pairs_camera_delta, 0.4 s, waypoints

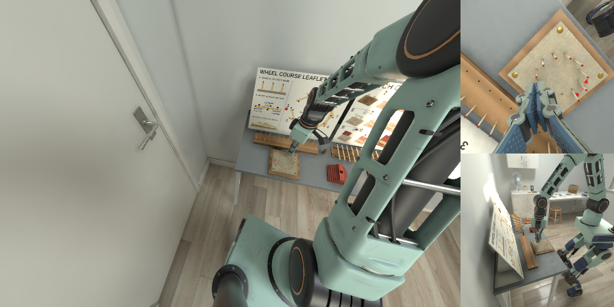R 277 -9 698, 1 54 84, -68 62 -40, 1. Camera 648, 0 -54 -84

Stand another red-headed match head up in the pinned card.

position x=+0 y=+0 z=+0 grip=+15
